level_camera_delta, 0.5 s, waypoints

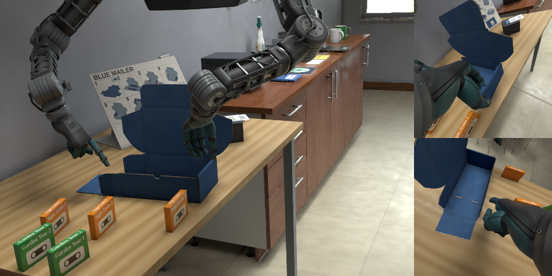R -410 513 1482, -25 87 42, 81 43 -41, 0, tips 26 84 87, 27 143 97, 5 40 64, -10 38 59. L -33 493 1373, 15 99 3, 52 -6 -85, 34, tips 15 -23 124, 21 -71 126, 4 -71 126, -12 -72 122. Base. Camera 644, -2 31 95, 100 7 0

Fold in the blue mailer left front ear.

R458529522509502499500t500500500m500500500r500500500 L415528526495597516501t500500499i500500500m500500500 B500500500
